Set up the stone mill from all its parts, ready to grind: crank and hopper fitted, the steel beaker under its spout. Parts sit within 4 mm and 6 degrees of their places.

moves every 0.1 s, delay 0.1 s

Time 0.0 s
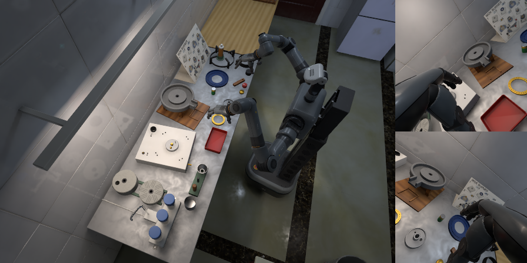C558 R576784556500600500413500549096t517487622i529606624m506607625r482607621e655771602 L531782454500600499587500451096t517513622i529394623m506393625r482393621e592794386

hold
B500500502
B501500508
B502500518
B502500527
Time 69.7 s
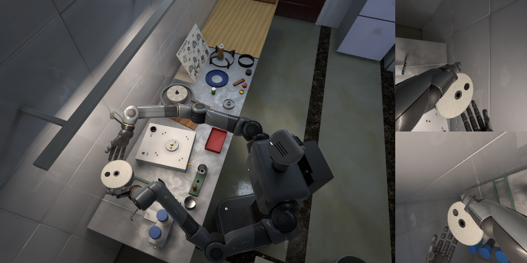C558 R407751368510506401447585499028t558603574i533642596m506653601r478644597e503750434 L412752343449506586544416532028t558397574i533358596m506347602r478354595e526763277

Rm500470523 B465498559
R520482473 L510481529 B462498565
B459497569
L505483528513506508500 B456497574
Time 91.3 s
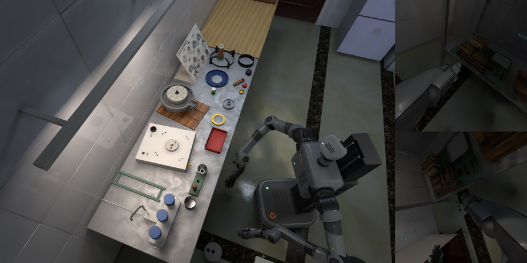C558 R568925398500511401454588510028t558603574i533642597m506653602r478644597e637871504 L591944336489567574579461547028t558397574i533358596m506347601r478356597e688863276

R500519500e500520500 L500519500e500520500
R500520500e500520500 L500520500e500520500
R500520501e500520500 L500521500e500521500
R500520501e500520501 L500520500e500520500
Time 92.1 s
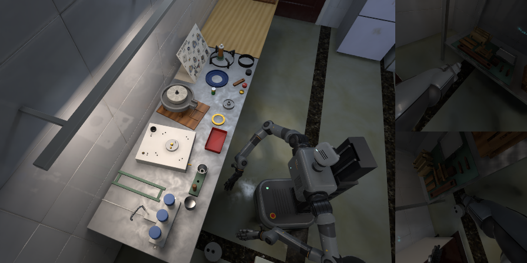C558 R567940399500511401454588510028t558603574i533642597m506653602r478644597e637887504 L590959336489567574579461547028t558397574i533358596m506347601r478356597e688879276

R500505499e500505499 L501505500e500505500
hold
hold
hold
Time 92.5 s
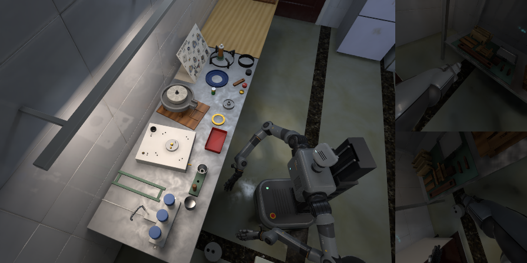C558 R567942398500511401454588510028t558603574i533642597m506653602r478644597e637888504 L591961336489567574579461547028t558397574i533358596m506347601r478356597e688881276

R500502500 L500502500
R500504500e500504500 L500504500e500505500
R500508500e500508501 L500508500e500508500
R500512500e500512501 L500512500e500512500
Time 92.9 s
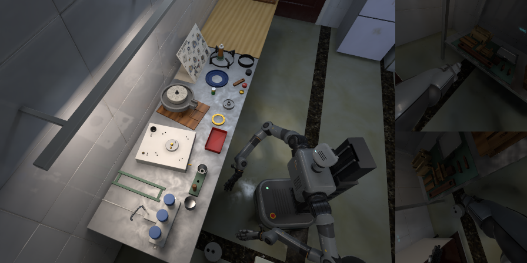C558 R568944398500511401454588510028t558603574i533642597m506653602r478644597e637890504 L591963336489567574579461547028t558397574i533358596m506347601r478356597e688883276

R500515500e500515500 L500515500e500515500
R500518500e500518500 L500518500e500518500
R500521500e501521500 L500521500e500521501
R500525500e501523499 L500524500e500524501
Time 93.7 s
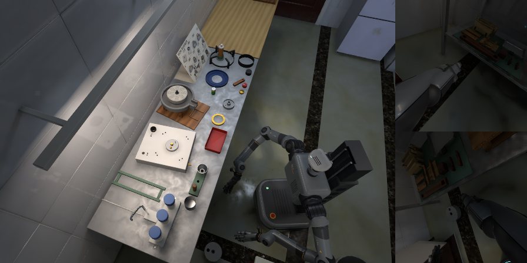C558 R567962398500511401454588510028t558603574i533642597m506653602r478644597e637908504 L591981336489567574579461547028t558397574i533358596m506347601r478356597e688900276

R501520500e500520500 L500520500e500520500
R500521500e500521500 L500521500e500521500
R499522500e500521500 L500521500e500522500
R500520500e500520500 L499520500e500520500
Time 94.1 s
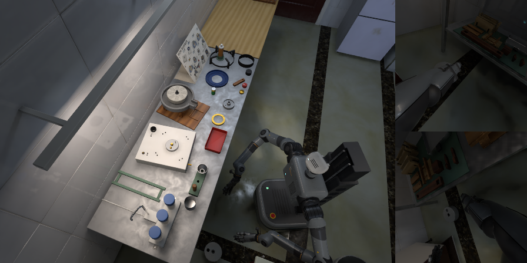C558 R567971398500511401454588510028t558603574i533642597m506653602r478644597e637917504 L591990336489567574579461547028t558397574i533358596m506347601r478356597e688910276

R500519500e500519500 L500519500e500519500
R500518500e500519500 L500518500e500519500
R500519500e500519500 L500519500e500519500
R500519500e500519500 L500519500e500519500
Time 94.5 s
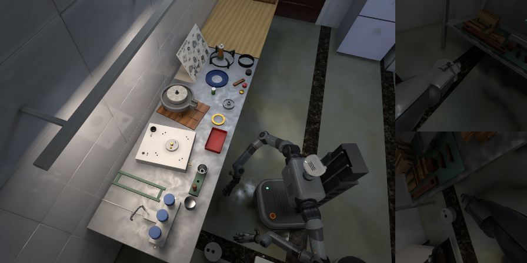C558 R568980398500511401454588510028t558603574i533642597m506653602r478644597e637926504 L590999336489567574579461547028t558397574i533358596m506347601r478356597e688918277

R500519500e500519500 L500519500e500519500
R500519500e500519500 L500519500e500519500
R500519500e500519500 L500519500e500519500
R500519500e500519500 L500519500e500519500
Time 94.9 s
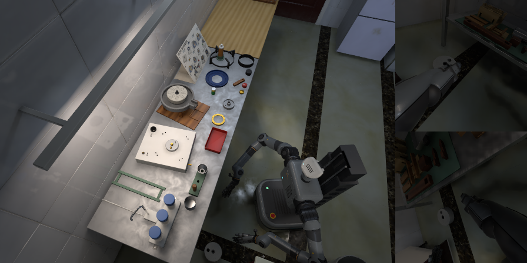C558 R567988398500511401454588510028t558603574i533642597m506653602r478644597e637934504 L590999336489567574579461547028t558397574i533358596m506347601r478356597e688926277

R500519500e500519500 L500519501e500519500
R500519500e500519501 L500518500e500519500
R500520500e500520500 L500519500e500520500
R500519500e500519501 L500520500e500520500
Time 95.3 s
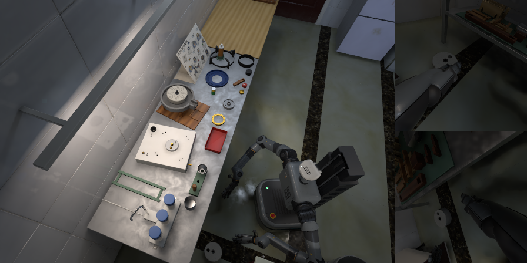C558 R567997398500511401454588510028t558603574i533642597m506653602r478644597e637943504 L590999336489567574579461547028t558397574i533358596m506347601r478356597e688935276

R500520500e500520500 L500520500e500520500
R500520500e500520500 L500520500e500520500
R500520500e500520500 L500520500e500520500
R500519500e500520500 L500520500e500520500
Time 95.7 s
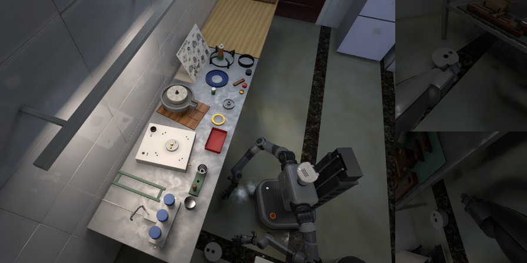C558 R567999398500511401454588510028t558603574i533642597m506653602r478644597e637952504 L590999336489567574579461547028t558397574i533358596m506347601r478356597e688944276

R500520500e500520500 L500520500e500520500
R501521500e500520500 L500520500e500520500
R500519500e500519500 L500519500e500520500
R500519500e500519500 L500519500e500519500
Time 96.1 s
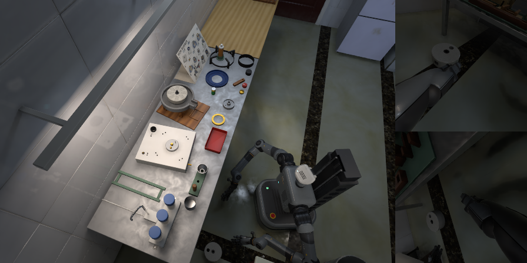C558 R568999398500511401454588510028t558603574i533642597m506653602r478644597e637960504 L590999336489567574579461547028t558397574i533358596m506347601r478356597e688953276

R500518500e500519501 L500518500e500519500
R500518500e500519501 L500518500e500519499
R500517501e499518502 L500517500e500518499
R500514500e499516502 L500514500e500515498
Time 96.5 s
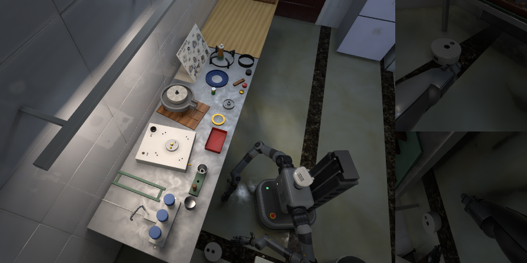C558 R568999398500511401454588510028t558603574i533642597m506653602r478644597e637969504 L590999336489567574579461547028t558397574i533358596m506347601r478356597e688961276

R500510500e499511501 L500510500e500511499
R500506500e500506500 L501507500e500506500
hold
hold
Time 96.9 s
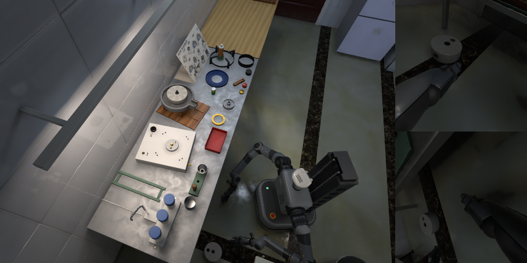C558 R568999398500511401454588510028t558603574i533642597m506653602r478644597e637972504 L591999336489567574579461547028t558397574i533358596m506347601r478356597e688964276

hold
Li499504505m500511511r501510510
hold
Li499504505m500511510r501511510
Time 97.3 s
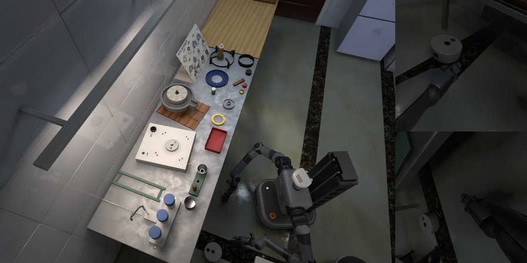C558 R568999398500511401454588510028t558603574i533642597m506653602r478644597e637972504 L591999336489567574579461547023t558397574i533360600m506355609r479363604e688964276

Li499504505m500512509r501512509
Li499504505m500513509r501512508
Li499505505m500513508r501512508
Li499508507m500511506r501513507
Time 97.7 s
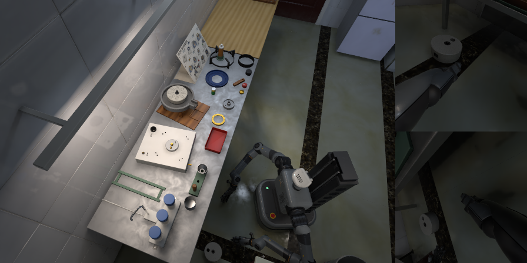C558 R568999398500511401454588510028t558603574i533642597m506653602r478644597e637972504 L591999336489567574579461547013t558397574i532365605m506369620r480377614e688964276

Li499508507m500508504r501513506
Li499507506m500506502r501512505
Li499508506m500505501r501509503
Li499510506r501506501
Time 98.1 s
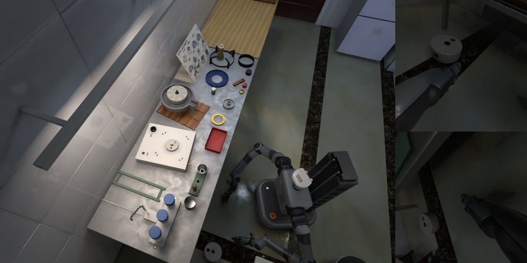C558 R568999398500511401454588510028t558603574i533642597m506653602r478644597e637972504 L591999336489567574579461547004t558397574i531374613m506379624r482391621e688964276

Li499510506m500504501r500504500
L499498499i499509505m500504500r500503500
L495490497498499500500i499506503m500504500r500502500
L489482494496498500500i499507504m500504500
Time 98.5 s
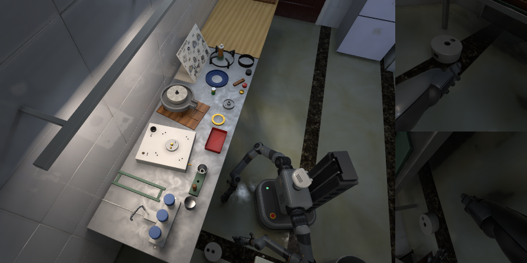C558 R568999398500511401454588510028t558603574i533642597m506653602r478644597e637972504 L590999335489568573579461548000t558397574i530386620m506384624r482396621e687963275

L477480486491497499500i499508503m500505500
L464483478486495498500i499506503m500505500
L454489473482493497500i499506503
L450495471480492496500i499505502
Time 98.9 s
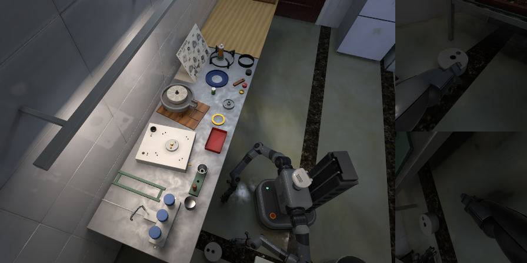C558 R568999398500511401454588510028t558603574i533642597m506653602r478644597e637972504 L575999326486581557573470561000t558397574i529393623m506389624r482397621e677962274

L448500470479492495500e452515510
L447504470479492495500e450517515
L448508470479492495500e449518521
L449512471480492494500e448516526
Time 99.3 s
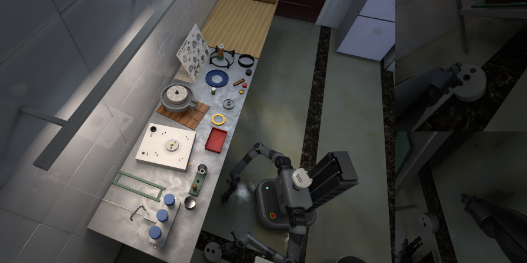C558 R568999398500511401454588510028t558603574i533642597m506653602r478644597e637972504 L552999311488595528563485576000t558397574i528400625m506390624r482397621e655969280

L451515472481493494500e449513531
L455517474482494495500e452510535
L465516480486495496500
L475515486490496497500
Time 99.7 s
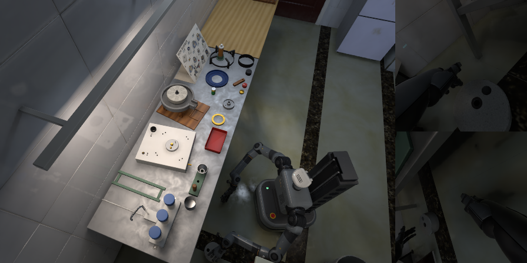C558 R568999398500511401454588510028t558603574i533642597m506653602r478644597e637972504 L533999298495600503555500584000t558397574i528400625m506390624r482397621e634973294

L485515491493498498500
L492513495496499499500
L496508498
hold
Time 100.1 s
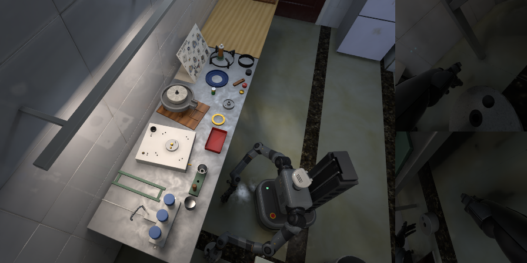C558 R568999398500511401454588510028t558603574i533642597m506653602r478644597e637972504 L529999295498600497552504585000t558397574i528400625m506390624r482397621e628975301

hold
L501501500
hold
hold
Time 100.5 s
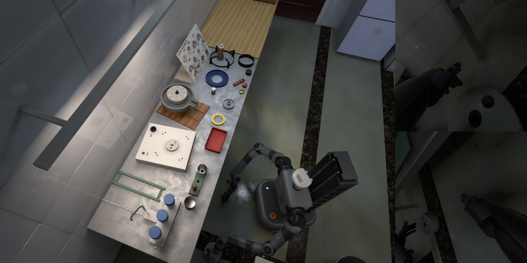C558 R568999398500511401454588510028t558603574i533642597m506653602r478644597e637972504 L529999295498600496552504585000t558397574i528399625m506390624r482397621e628975301

L499506501499499500500
L497512501499498500500
L495518502500498500500
L495521502500497501500
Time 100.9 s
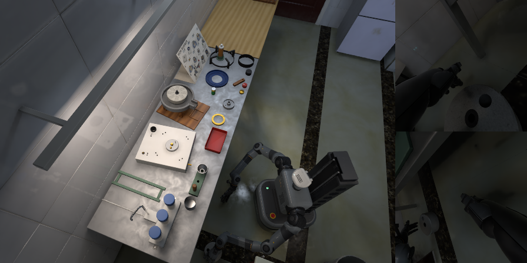C558 R568999398500511401454588510028t558603574i533642597m506653602r478644597e637972504 L528999295498600496551505586000t558397574i529399625m506390624r482397621e626977305

L496522502499497501500
L496519502499498500500i500498499
L499515506500498500500i500496498
L503510510i501494498
